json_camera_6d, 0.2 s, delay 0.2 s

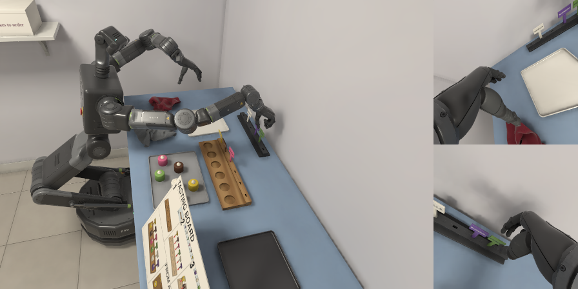R 229 -93 1385, -7 75 65, 96 -12 24, 26, tips 14 26 125, 23 67 125, 6 67 125, -10 40 66, -21 39 60. L -148 -349 1526, -7 75 66, -91 21 -35, 96, tips 15 12 123, 21 -106 124, 4 -106 125, -13 -107 122, -28 -104 102. Base. Camera 1770, 7 -75 -66
{"right": {"position": [0.229, -0.093, 1.385], "rotation": [-0.256, -0.647, 0.718, 0.964, -0.117, 0.239], "gripper": 0.026, "thumb": [0.014, 0.026, 0.125], "index": [0.023, 0.067, 0.125], "middle": [0.006, 0.067, 0.125], "ring": [-0.010, 0.040, 0.066], "little": [-0.021, 0.039, 0.060]}, "left": {"position": [-0.148, -0.349, 1.526], "rotation": [0.398, 0.625, -0.671, -0.914, 0.211, -0.345], "gripper": 0.096, "thumb": [0.015, 0.012, 0.123], "index": [0.021, -0.106, 0.124], "middle": [0.004, -0.106, 0.125], "ring": [-0.013, -0.107, 0.122], "little": [-0.028, -0.104, 0.102]}, "base": [0.000, 0.000, 0.000]}

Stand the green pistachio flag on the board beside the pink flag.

{"right": {"position": [0.227, -0.085, 1.392], "rotation": [-0.256, -0.648, 0.717, 0.964, -0.116, 0.239], "gripper": 0.026, "thumb": [0.015, 0.026, 0.125], "index": [0.023, 0.067, 0.125], "middle": [0.005, 0.067, 0.126], "ring": [-0.010, 0.040, 0.066], "little": [-0.021, 0.039, 0.060]}, "left": {"position": [-0.148, -0.349, 1.526], "rotation": [0.398, 0.625, -0.672, -0.914, 0.212, -0.345], "gripper": 0.096, "thumb": [0.015, 0.012, 0.123], "index": [0.021, -0.106, 0.124], "middle": [0.004, -0.106, 0.125], "ring": [-0.013, -0.107, 0.122], "little": [-0.028, -0.104, 0.102]}, "base": [0.000, 0.000, 0.000]}
